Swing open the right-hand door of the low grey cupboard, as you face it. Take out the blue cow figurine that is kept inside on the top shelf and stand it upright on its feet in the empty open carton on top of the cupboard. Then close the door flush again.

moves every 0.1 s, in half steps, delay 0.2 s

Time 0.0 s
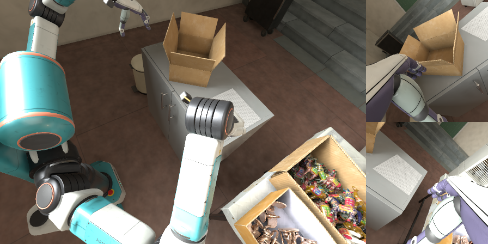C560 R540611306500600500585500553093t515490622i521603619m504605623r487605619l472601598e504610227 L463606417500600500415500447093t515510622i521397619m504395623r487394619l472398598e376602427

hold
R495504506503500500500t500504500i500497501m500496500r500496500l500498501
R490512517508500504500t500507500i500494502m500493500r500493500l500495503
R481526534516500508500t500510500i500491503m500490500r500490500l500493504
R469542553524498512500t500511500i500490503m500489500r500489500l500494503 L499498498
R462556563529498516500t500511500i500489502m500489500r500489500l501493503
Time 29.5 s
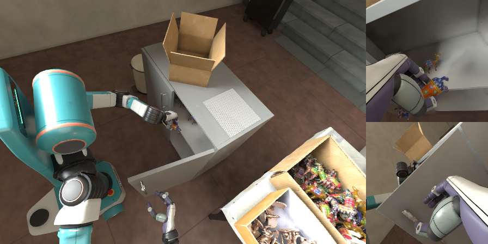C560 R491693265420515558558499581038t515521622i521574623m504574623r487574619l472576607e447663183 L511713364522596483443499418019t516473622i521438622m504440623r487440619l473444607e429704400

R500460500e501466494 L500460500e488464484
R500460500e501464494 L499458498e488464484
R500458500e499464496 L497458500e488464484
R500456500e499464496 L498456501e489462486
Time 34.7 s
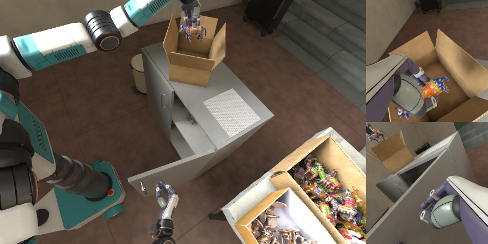C560 R497687277444534576581500559000t516544622i521560622m504551623r487552619l472555607e450631185 L527605428522594474479479405019t516473622i521438622m504440623r487440619l473444607e442593388

Rt503524484i499484495m501493496r500499500 L499498498
Rt502514491i499489497m500498498
Rt500504497i500494499m499502502
Rt499496501i501500500m498505503 Le498494507
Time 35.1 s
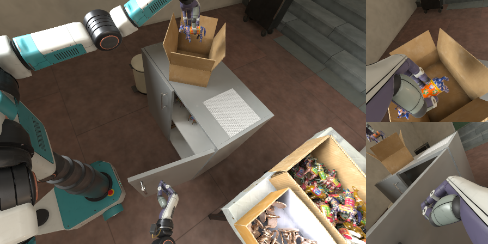C560 R497688278445534576581500559000t516554618i521561622m505544619r487552619l472554607e450631185 L526606429522594474479479404019t516473622i521438622m504440623r487440619l473444607e442593389

Rt498493501i501502500m499506503 Le491490514
L498496501e486486518
Le486484518
Ri500499500 Le486484518
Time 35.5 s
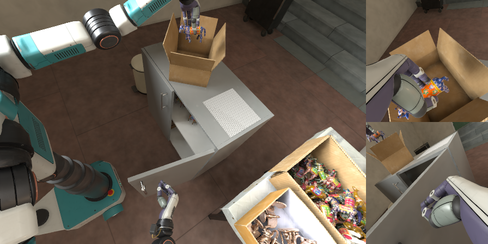C560 R497687278444534576581500559000t516551618i522562623m504546621r487551619l472554607e450631185 L526606429522594475479479404019t516473622i521438622m504440623r487440619l473444607e440592390

Le485484516
Ri499499500 Le486480515
Ri499499500 Le487480512
Rm500502501 Le488478511
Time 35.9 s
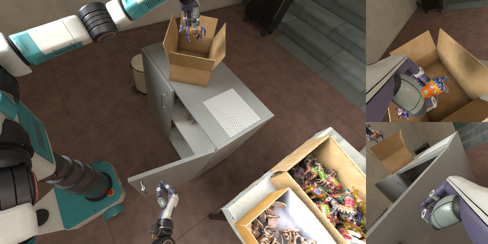C560 R497688278444534576581500559000t516549618i522562623m504548621r487551619l472554607e450631185 L526606429522594475479479404019t516473622i521438622m504440623r487440619l473444607e437589394

Le486476511
Ri500499500 Le489474508
Rt497492503i500497499m500503501l500502501 Le488474507
Rt497493503i500495499m500503502l500501500 Le489472506
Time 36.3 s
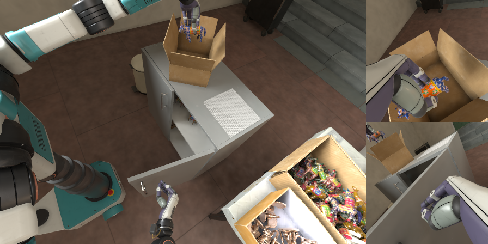C560 R497688278444534576581500559000t516549618i521562623m504548621r487551619l472554607e450631185 L526606429522594475479479404019t516473622i521438622m504440623r487440619l473444607e435584397

Ri500497499l500499500 Le492476503
Ri501500500e501498502 Le494474499
Ri500499500l500499500 L499498498e493472498
Ri500496499 Le493476498
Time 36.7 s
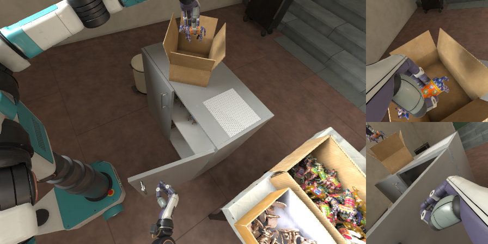C560 R497687278445534576581500559000t516546620i521558622m504549622r487551619l472555607e450630185 L526606429523594475479479404019t516473622i521438622m504440623r487440619l473444607e432578398

Ri500495499 Le496474495
Ri500496499 Le497472492
Rt499498501i500499500 Le498474491
Rt499501499i499498499m500499499 Le500476490
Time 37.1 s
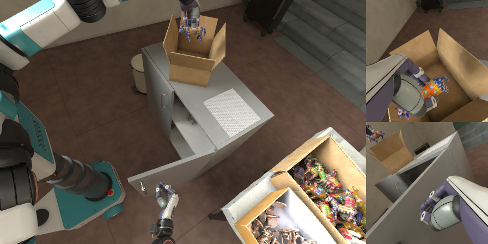C560 R497687278444534576581500559000t515543621i521556621m504550623r487551619l472554607e450630185 L526606429522594474479479404019t516473622i521438622m504440623r487440619l473444607e431573397

Rt499505498i499497499m500498499
Rt502520490i499489496m500494497
Rt501518491
Rt500508496i500495498m500497498
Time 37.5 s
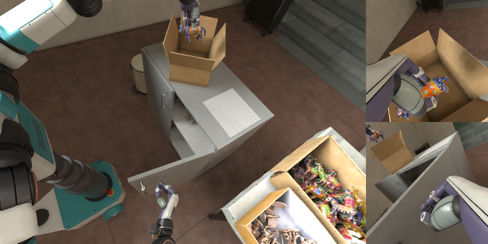C560 R497687278445534576581500559000t514543621i521554621m504550623r487551619l472554607e450630185 L526606429522594474479479404019t516473622i521438622m504440623r487440619l473444607e431568396

Rt499498500i501500500m501500500
L497502500
L496512501
Ri499499500 L494528499
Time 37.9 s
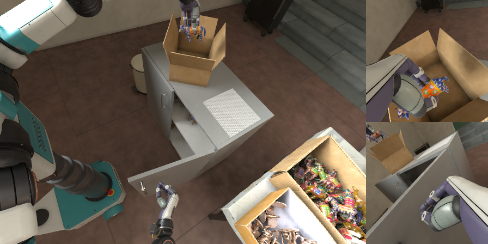C560 R497687278444534576581500559000t514544620i521554621m504550623r487551619l472554607e450630185 L526606429522594474479479404019t516473622i521438622m504440623r487440619l473444607e431568396

Ri499499500 L494550499
L497568500500498500500
L501580502
L507582502
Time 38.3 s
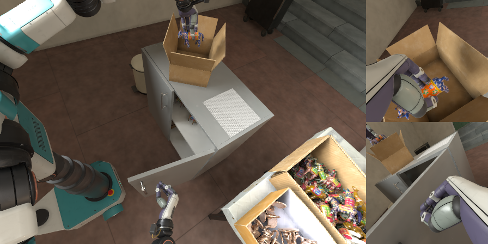C560 R497687278444534576581500559000t514543620i521554621m504550623r487551619l472554607e450630185 L525615429522594475480479404019t516473622i521438622m504440623r487440619l473444607e428570399

Rt499501500 L512582506
L513582508
L512582506
L507578502500500503500
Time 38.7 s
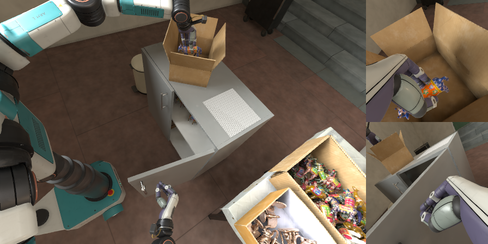C560 R497687278445534576581500559000t514543620i521554621m504550623r487551619l472554607e450630185 L528634430523594475480479404019t516473622i521438622m504440623r487440619l473444607e429579401

L499572498498500507500
L493564498497500510500
L486552495496500511500
L485542494496500511500
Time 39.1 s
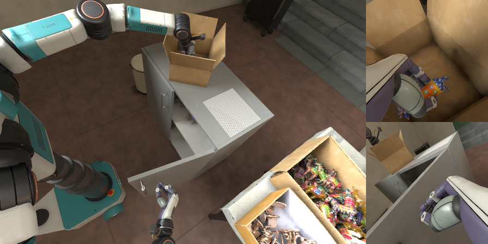C560 R497687278445534576581500559000t514543620i521554621m504551623r487551619l472554607e450630185 L528651430519594473481477405019t516473622i521438622m504440623r487440619l473444607e433590399

L485532494496500508500
L488524494496500508500
L490516497498500507500
L496508498
